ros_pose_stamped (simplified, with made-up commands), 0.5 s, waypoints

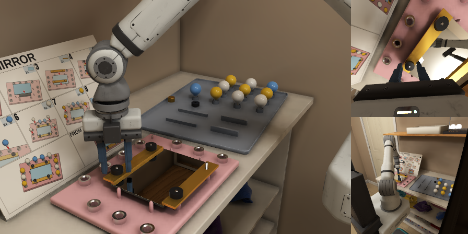R 539 372 63, 0 -1 -100, -75 -66 1, 38. Base. Camera 59 841 475, 52 -74 -41, -82 -58 0
pose: {position: {x: 0.5390, y: 0.3720, z: 0.0628}, orientation: {x: 0.911, y: -0.413, z: -0.001, w: 0.003}}
gripper: {position: 0.0380}
base: {forward: 0.0000, left: 0.0000, turn_left: 0.000}

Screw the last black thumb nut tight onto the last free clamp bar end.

pose: {position: {x: 0.5508, y: 0.3175, z: 0.0884}, orientation: {x: 0.948, y: -0.319, z: 0.000, w: 0.003}}
base: {forward: 0.0000, left: 0.0001, turn_left: 0.000}
